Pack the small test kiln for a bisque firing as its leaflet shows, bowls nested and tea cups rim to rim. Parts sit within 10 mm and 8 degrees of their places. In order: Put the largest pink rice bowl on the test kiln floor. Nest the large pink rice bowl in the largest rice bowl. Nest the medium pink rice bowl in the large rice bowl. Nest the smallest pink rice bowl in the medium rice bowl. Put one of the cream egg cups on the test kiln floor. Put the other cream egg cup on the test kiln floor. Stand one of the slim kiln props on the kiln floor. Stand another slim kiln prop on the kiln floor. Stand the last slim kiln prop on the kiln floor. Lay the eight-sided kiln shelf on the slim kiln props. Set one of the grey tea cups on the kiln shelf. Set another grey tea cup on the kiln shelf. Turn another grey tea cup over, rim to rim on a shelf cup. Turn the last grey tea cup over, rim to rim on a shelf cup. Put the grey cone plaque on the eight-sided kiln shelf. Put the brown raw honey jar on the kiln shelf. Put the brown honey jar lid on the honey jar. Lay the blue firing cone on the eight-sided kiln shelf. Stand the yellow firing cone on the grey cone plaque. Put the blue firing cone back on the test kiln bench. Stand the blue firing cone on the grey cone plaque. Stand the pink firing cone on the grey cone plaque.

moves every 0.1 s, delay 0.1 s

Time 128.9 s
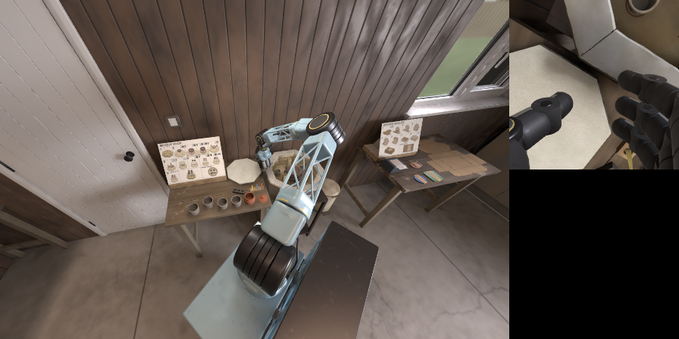C546 R514726480498599513562512422046t500464676i530533678m500534678r470533678e570593392 E448546

R455501479501519504500
R455501478501519504500
R458501478501518504500
R465500483501515503500
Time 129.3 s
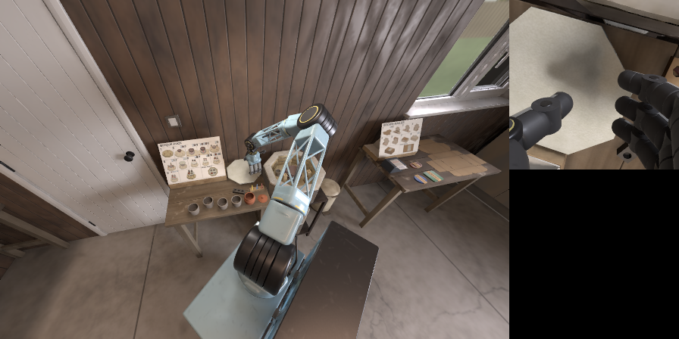C546 R496727471497599515537515409046t500464676i530533678m500534678r470533678e560586395 E448546

R475500488501511502500
R487500493
R496500498500502501500
hold
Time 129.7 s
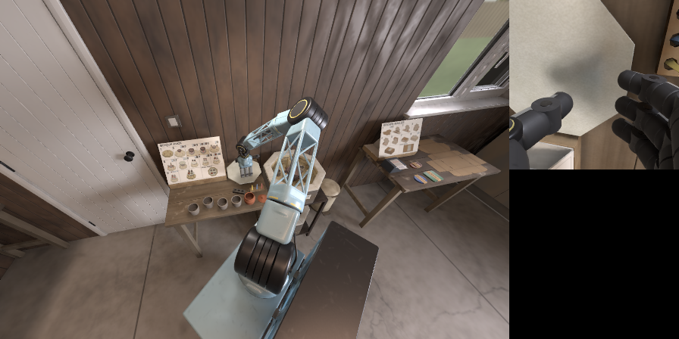C546 R485727466497598518522518404046t500464676i530533678m500534678r470533678e552582397 E448546

hold
Rt500510500i500510500m500511500r500511500
Rt500517498i500514502m500514502r500514502
Rt500525490i500514501m500514501r500514501
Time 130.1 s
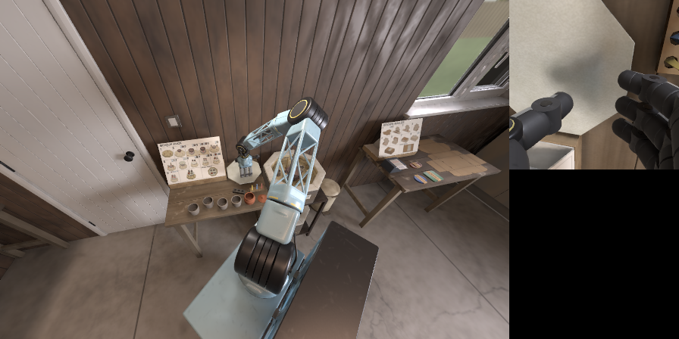C546 R485727466496598517521518404047t500466676i530535678m500535678r470535678e552582397 E448546

Rt500524489i500513500m500513500r500513500
Rt500523488i500510499m500511499r500511499
Rt500521486i500510499m500510499r500510499
Rt500519487i500507499
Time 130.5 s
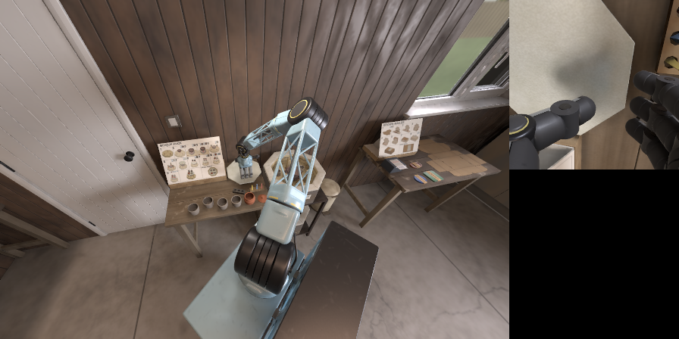C546 R485727466496598517521518404037t500492666i530551679m500552679r470552679e552582397 E448546

Rt500516489
Rt500514491r500502500
Rt500513492
Rt500512492
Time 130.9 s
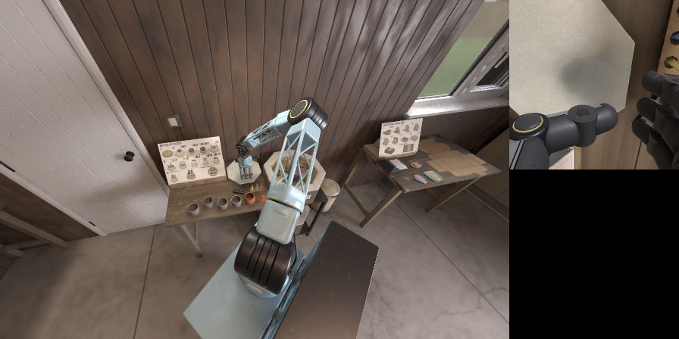C546 R485727466496598517521518404023t500512653i530558678m500558678r470558678e552582397 E448546

Rt500512492
R500502499t500509493
R500514500
R501527500e498520509
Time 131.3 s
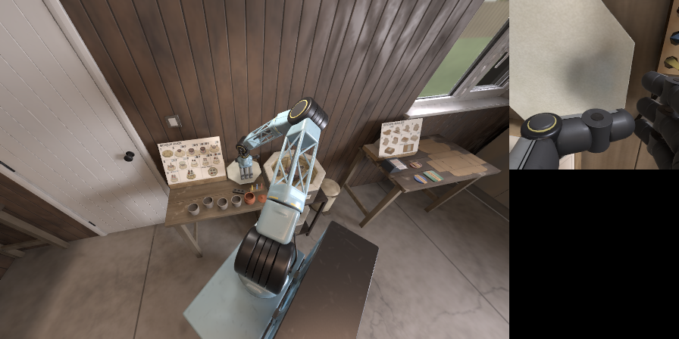C546 R485727466496598517521518404010t500525645i530558678m500558678r470558678e552582397 E448546

R501538501t500501496e498527511
R501540502t500499497
R500532503502500500500t500498499
R498519506503500500500t500498499
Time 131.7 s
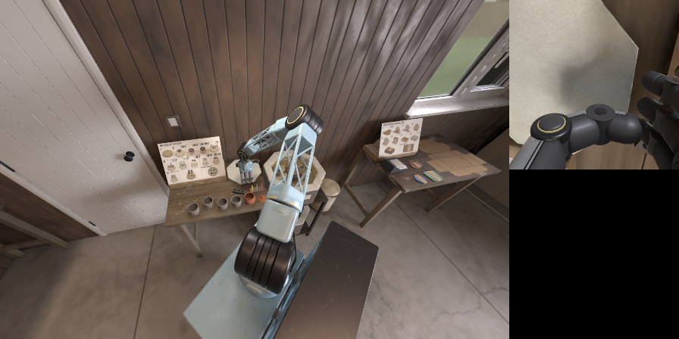C546 R485741466496598517521517404007t500528639i530558678m500558678r470558678e551592401 E448546

R497506510504500501500t500499498
R497500513505500501500t500500497
R498500511506500501500t500500496m500498500r500497500
R499501507507500501500t500500496i500493501m500493501r500492500
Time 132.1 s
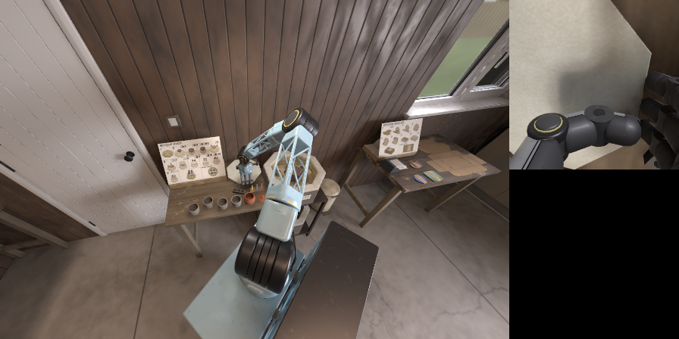C546 R484745470496598521521522405012t500527637i530562678m500562678r470563678e548595403 E448546

R500503503507500502500t500501495i500489501m500488501r500487500
R500503501507500502500i500488501m500487501r500486500
R500504502507500502500i500488501m500487501
R499504503507500501500t500499496i500489500m500489500r500490501
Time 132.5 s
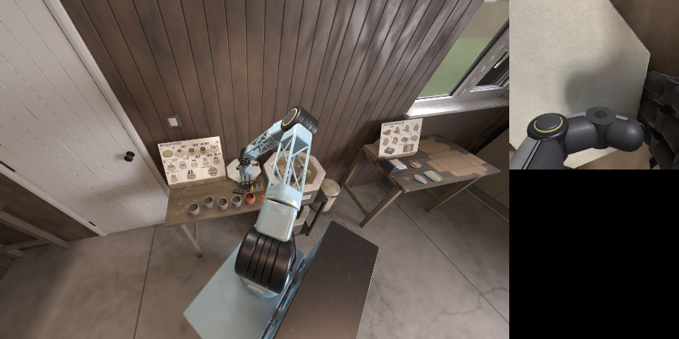C546 R484746470494596528520529406008t500527631i530559678m500559678r470558677e547592403 E448546

R499503503508500501500
R499502503508500502500
R499501504509500502500
R499499505509500502500e518511497
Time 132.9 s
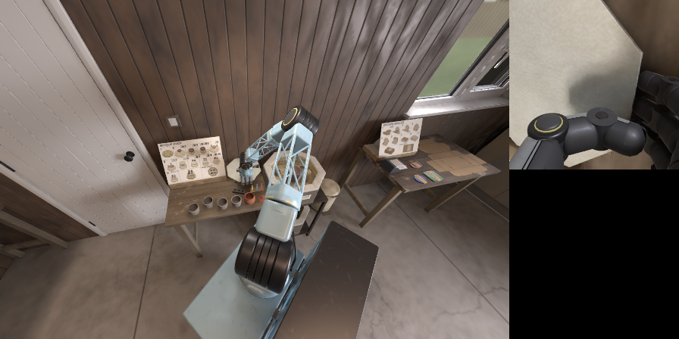C546 R484746470493593536520536409003t500527628i530553678m500553678r470553678e548592403 E448546

R499498505509500502500e521513496
R499496505509500502500e521515496
R499496506509500502500
R499496507509500502500
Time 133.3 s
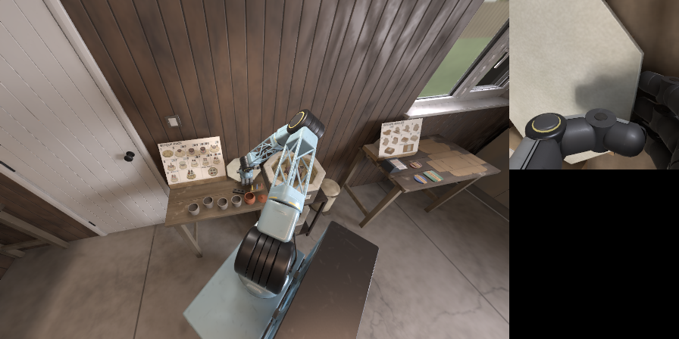C546 R484746470491589545519546413004t500527627i530554678m500554678r470554678e555596401 E448546

R499496508510500502500t500501502i500505500m500505500r500505500
R499494509510500502500t500500499i500508500m500508500r500508499
R497491513510500503500i500508500m500508500r500508499
R497486514509500503500t500500498i500501501m500502501r500502500
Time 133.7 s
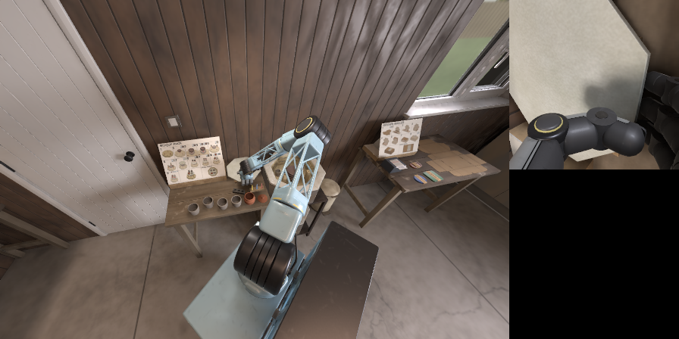C546 R484745471489585552518553417010t500526628i530560678m500560678r470560678e562602400 E448546

R497483513510500502500i500491502m500491502r500491502
R497480513512500502500i500485501m500485501r500486501
R498483510513500503500
R500485507513500503500
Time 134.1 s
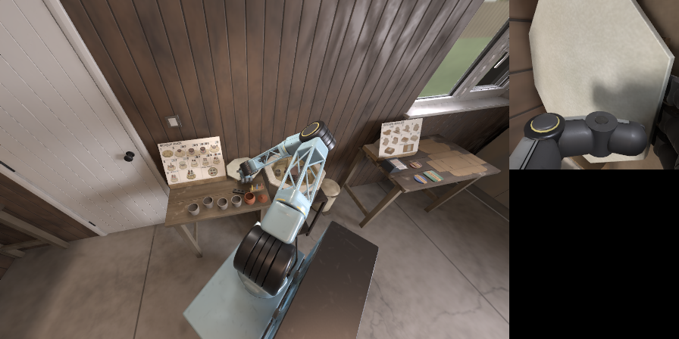C546 R483739475487576563517565426014t500528629i530565678m500565678r470565678e569607397 E448546

R500487508513500503500
R499490507513500503500
R500492504513500503500
R500492502513500503500i500494500m500494500r500495500
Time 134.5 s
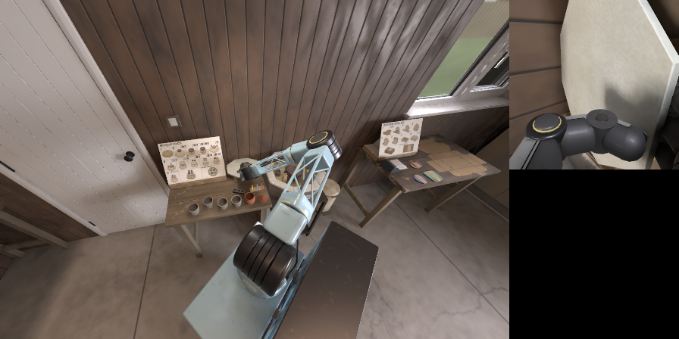C546 R483735477484565574514576437011t500526624i530560678m500560678r470560677e577616393 E448546

R500494501513500503500i500492500m500492500r500494500
R500494500512500503500
R501495499512500502500t500500501
R500496501512500502500i500497500r500497500
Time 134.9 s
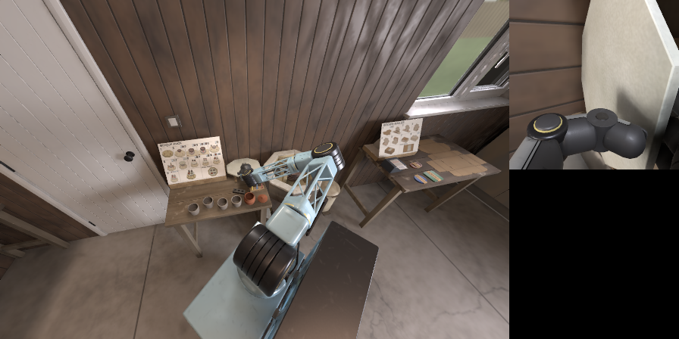C546 R482732477482551584511586450005t500527626i530555678m500555678r470555677e584628390 E448546

R500498504512500502500t500500502
R499499507511500503500
R498501511508500502500t500501502
R497503515506500501500t500501502
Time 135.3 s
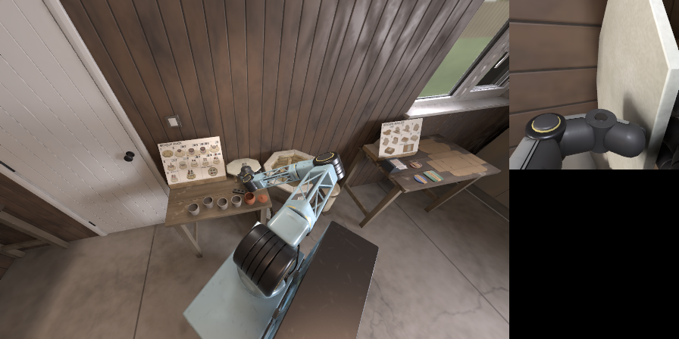C546 R482731478480538590508593463006t500526627i530556678m500556678r470556677e587639387 E448546

R497502513t500499497
Rt500497499
Rt500495500
Rt500496500
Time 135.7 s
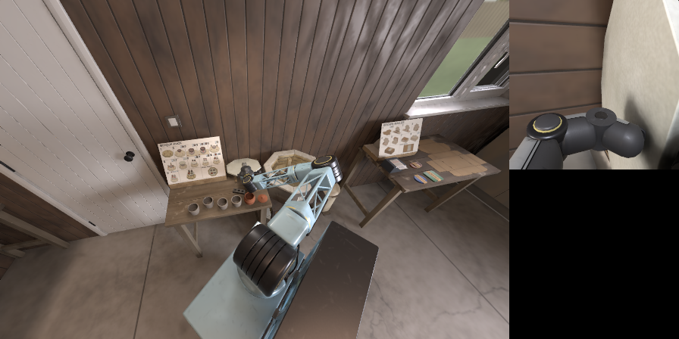C546 R482732482480534592508594466008t500525626i530556678m500556678r470556677e586643387 E448546

hold
R499499504t500505498
R499500505t500505500
R499500505t500507500
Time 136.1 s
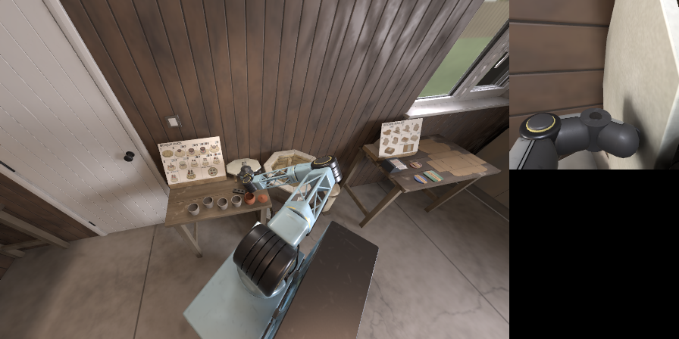C546 R481732482480534592507594467009t500522626i530555678m500555678r470555677e585644387 E448546

Rt500509500
Rt500510499
Rt500509493
Rt500503493i500496501m500496501r500496502
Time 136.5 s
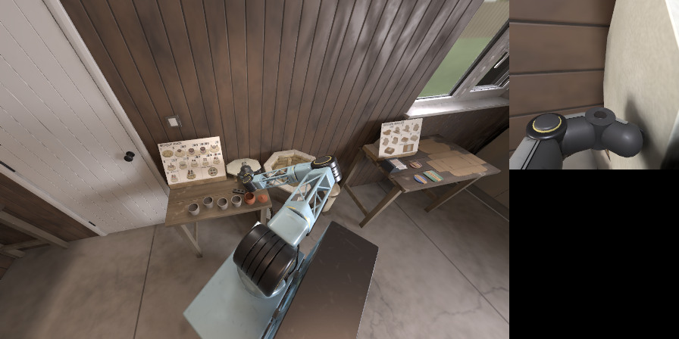C546 R481732483480534592507594467009t500525627i530557677m500557677r470557677e585643388 E448546

Rt500504492i500493502m500493502r500495503
Rt500505490
Rt500507487m500492502r500493502
Rt500509485i500491501m500490501r500490501
Ri500490501m500488500r500488500
hold
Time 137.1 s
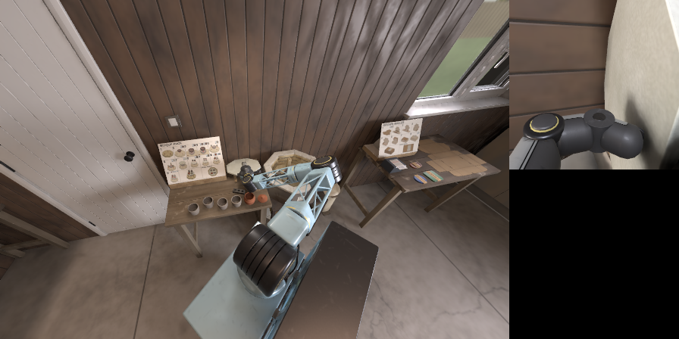C546 R481732483480533592507594468009t500525626i530557678m500557678r470558679e585644388 E448546

hold
hold
hold
hold
R500499499502500500500
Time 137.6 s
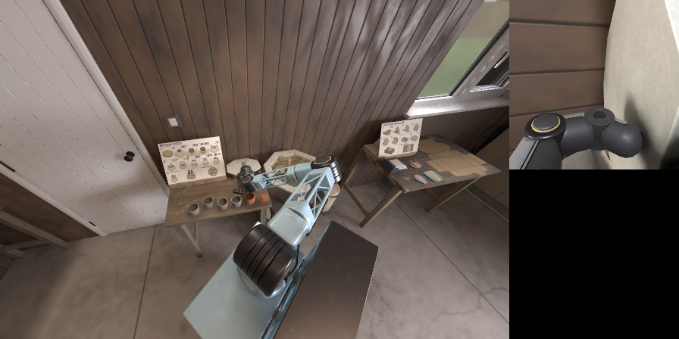C546 R481732483480534592507594467009t500524627i530556678m500556678r470556678e585643388 E448546

R501498495504500501500
R502495492505500501500
R502491490506500501500
R502486490507500501500
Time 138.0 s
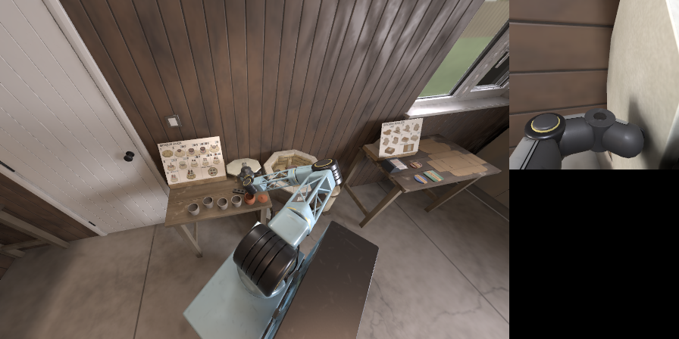C546 R482731480480528594506596472010t500526626i530559679m500559678r470559678e587647385 E448546

R502482491508500502500
R502475492509500502500
R502469492510500502500
R501464492509500502500
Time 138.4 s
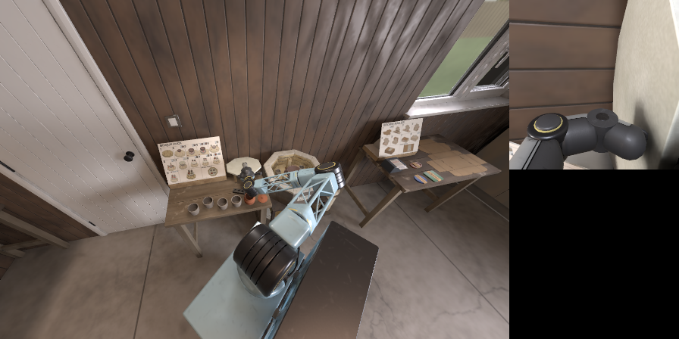C546 R483724477479520596504598481013t500526625i530562679m500562678r470562678e590648383 E448546

R501466493507500501500
R500478496505500501500
R501491498
hold
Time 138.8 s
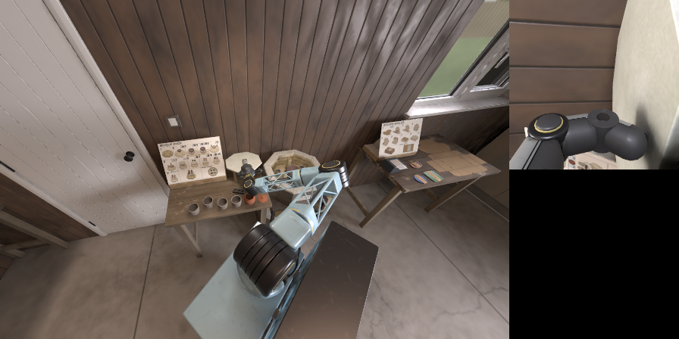C546 R483714475479514597503599486013t500527624i530563678m500563678r470563678e593644381 E448546

hold
hold
hold
R503489496
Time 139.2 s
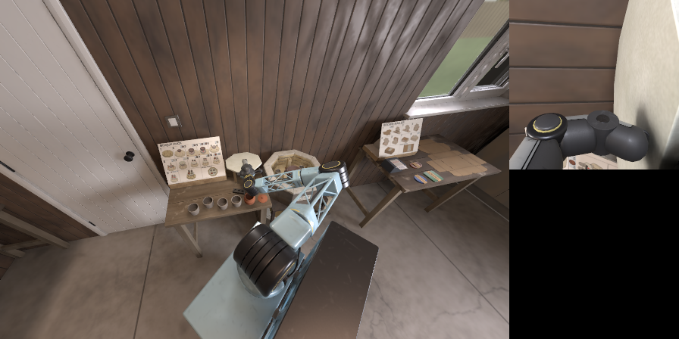C546 R483714475479514597503599486013t500528623i530564678m500563678r470563678e593645380 E448546

R505479493
R507473491504500500500e509485494
R506477491e509486494
R504485495
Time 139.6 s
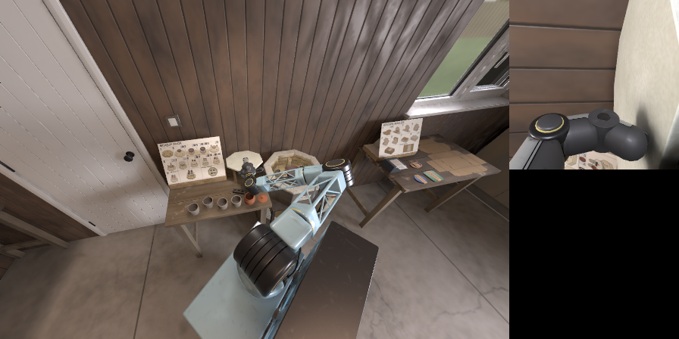C546 R485707473479514597503599487013t500527624i530564678m500563678r470563678e595640379 E448546

hold
hold
R499498499
hold
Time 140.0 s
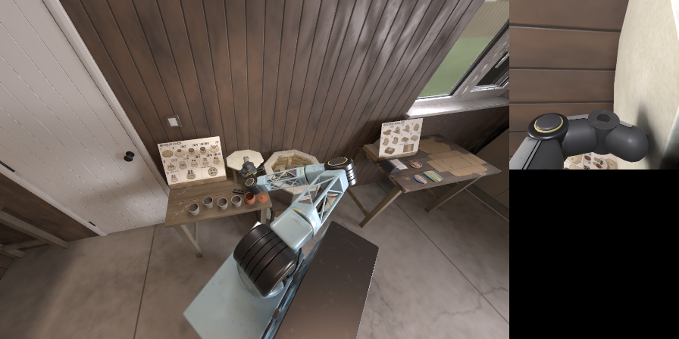C546 R486705472479513597503599487013t500527623i530564678m500564678r470564678e597637378 E448546

R500497499503500501500
B500500497
B499500487
R500497499t500502495 B498500473
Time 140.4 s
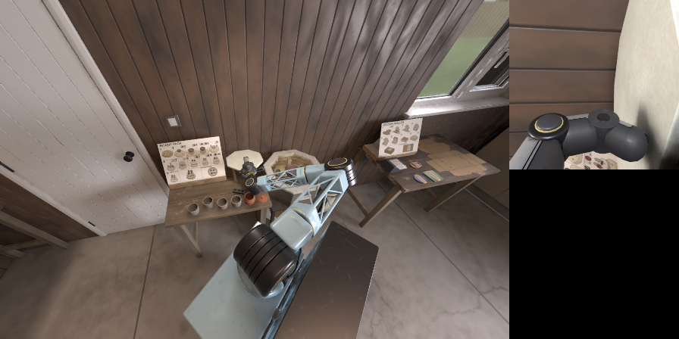C546 R486705472479513597503599487013t500527623i530564678m500563678r470563678e596638378 E448546

R502497499504500500500t500501495 B497500458
R503497499 B496500446
R503497499503500501500t500502493i500485500m500484500r500484500 B495500436
R502497499t500504491i500488500m500486500r500487500 B495500430
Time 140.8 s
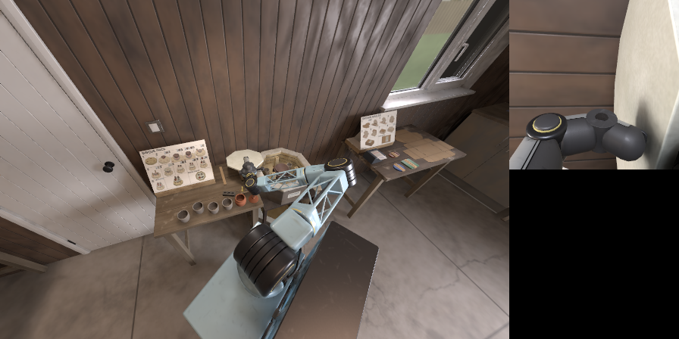C546 R486705472479512597503599488014t500525624i530563679m500562678r470562678e595638380 E448546

Rt500505489i500489500m500488500r500488500 B495500427
B495500428
B495500431
B495500438
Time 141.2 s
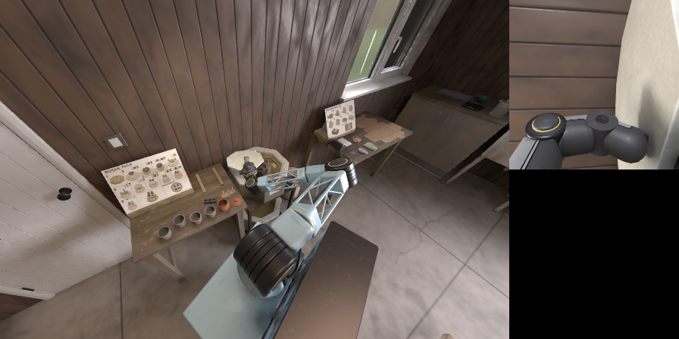C546 R486705472479512597503599488015t500527622i530565678m500564678r470564678e595638379 E448546

B496500448
B497500461
R498497499 B498500476
B499500490
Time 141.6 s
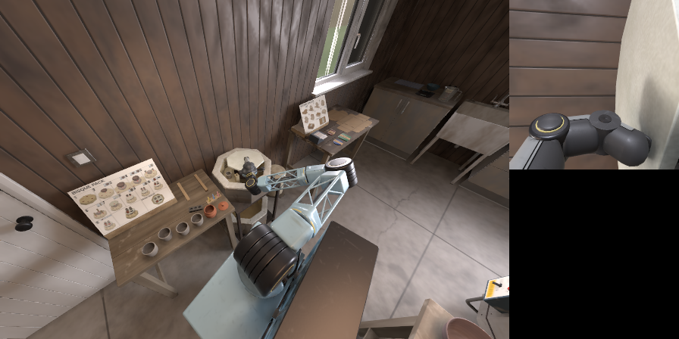C546 R486705472479512597503599488015t500527620i530565678m500565678r470564678e596638378 E448546

R497497499
hold
hold
hold
